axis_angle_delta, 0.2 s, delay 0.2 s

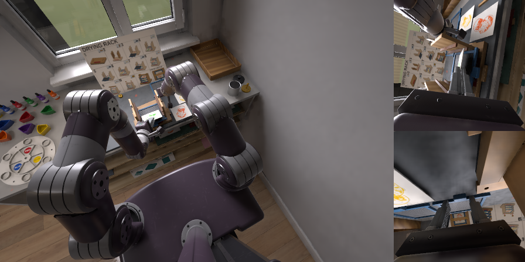R 689 -133 41, 64 1 -77, -1 100 0, 46. L 470 3 119, 79 -41 -45, -49 0 -87, 1. Base. Camera 2 -28 784, 42 -20 -89, -43 -90 0

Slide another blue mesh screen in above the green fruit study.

right position: 0.2 0.0 -0.3; rotation: -0.43 -0.88 -0.18 0.4
left position: 4.0 0.0 -0.7; rotation: -0.77 0.42 -0.48 0.2; gripper: 0.0
base: 0.0 0.0 0.0
